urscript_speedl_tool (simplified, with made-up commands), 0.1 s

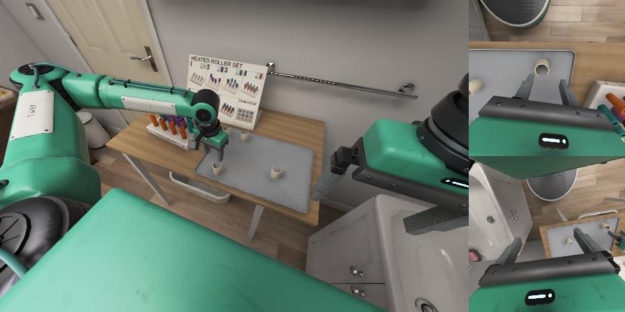R 179 212 82, -1 100 1, -92 -1 38, 110. L -79 452 376, -1 100 1, -85 -1 53, 54. Camera 559, 0 77 63, 100 0 0

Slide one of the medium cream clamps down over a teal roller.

right: speedl(in_tool([0.000, 0.000, 0.000, 0.00, 0.00, 0.00]), a=5)
right: rq_move(0)
left: speedl(in_tool([0.006, -0.022, 0.091, 0.00, 0.00, 0.00]), a=5)
left: rq_move(129)
